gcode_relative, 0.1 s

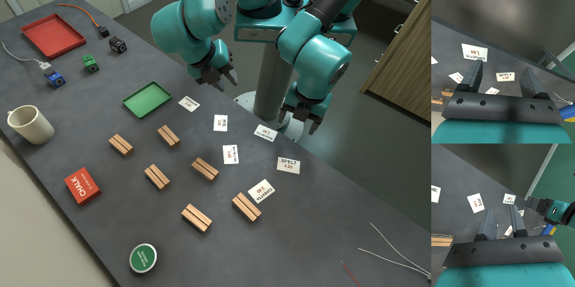R 607 -247 958, -15 54 -83, -7 83 55, 28. L 663 -54 884, 0 0 -100, 39 92 0, 72. Camera 1085 -234 1412, -53 -5 -84, -9 100 0

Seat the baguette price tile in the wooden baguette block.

T1 G91 G1 X13.7 Y2.5 Z-2.8 A3.2 B-0.5 C1.8 S28.4
T2 G91 G1 X-4.3 Y-16.0 Z-9.0
